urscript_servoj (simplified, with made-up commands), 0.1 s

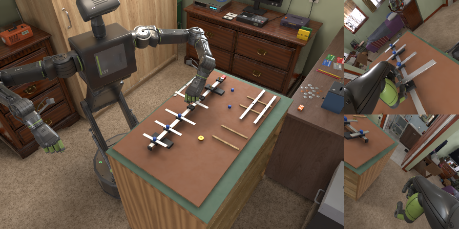R joints 88 107 -85 124 90 -55 3, 350 -419 1014, 0 0 -100, 97 26 0, 15, tips 18 26 107, 17 68 107, 6 43 74, -10 40 66, -21 39 60. L joints 62 70 -63 105 109 -66 -49, 423 266 960, 0 -1 -100, -24 97 -1, 3, tips 18 -34 106, 18 -57 108, 6 -45 63, -11 -43 56, -22 -42 51. Torso joints 435. Base. Camera 1248 -443 1926, -59 41 -70, 60 80 -3
right: servoj([1.5369, 1.8615, -1.4851, 2.1648, 1.5765, -0.9682, 0.0544])
right: rq_move(215)
right: set_thumb([0.018, 0.026, 0.107])
right: set_index([0.017, 0.068, 0.107])
right: set_middle([0.006, 0.043, 0.074])
right: set_ring([-0.010, 0.040, 0.066])
right: set_little([-0.021, 0.039, 0.060])
left: servoj([1.0899, 1.2303, -1.1082, 1.8356, 1.8958, -1.1543, -0.8550])
left: rq_move(248)
left: set_thumb([0.018, -0.034, 0.106])
left: set_index([0.018, -0.057, 0.108])
left: set_middle([0.006, -0.045, 0.063])
left: set_ring([-0.011, -0.043, 0.056])
left: set_little([-0.022, -0.042, 0.051])
set_torso([0.435])
set_base([0.000, 0.000, 0.0000])

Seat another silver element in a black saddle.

right: set_thumb([0.017, 0.025, 0.107])
right: set_ring([-0.010, 0.040, 0.065])
left: servoj([1.0887, 1.2307, -1.1090, 1.8344, 1.8959, -1.1536, -0.8552])
left: rq_move(255)
left: set_thumb([0.018, -0.039, 0.103])
left: set_index([0.020, -0.050, 0.104])
left: set_ring([-0.010, -0.043, 0.056])
left: set_little([-0.021, -0.041, 0.051])
set_base([0.000, 0.000, -0.0002])
